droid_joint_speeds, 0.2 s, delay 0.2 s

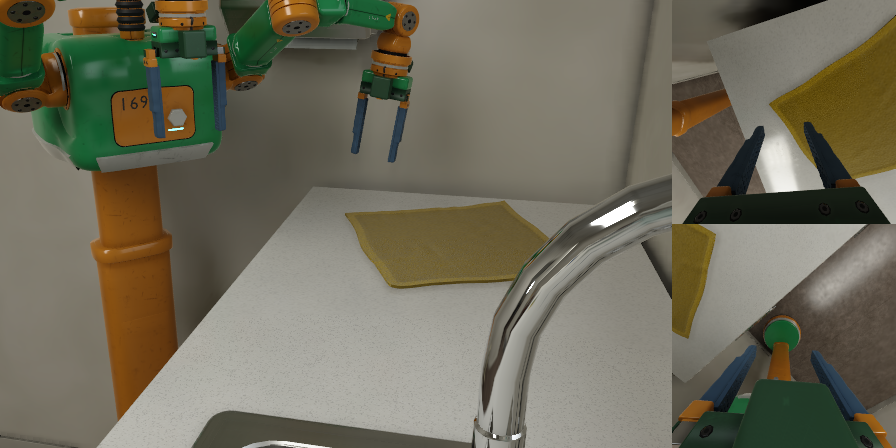R joints 128 8 -87 89 -52 98 -95, 279 5 1133, 0 0 -100, 0 -100 0, 80. L joints 120 -5 96 105 57 88 33, 249 354 1041, -7 -15 -99, 78 61 -14, 57. Torso joints 825. Camera 1197 -338 1341, -79 51 -35, 54 84 0

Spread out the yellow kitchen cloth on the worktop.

[0.00, 0.00, 0.00, 0.00, 0.00, 0.00, 0.00, 0.00, 0.02, 0.25, 0.42, 0.01, -0.08, -0.26, -1.37, 0.40, 0.000]
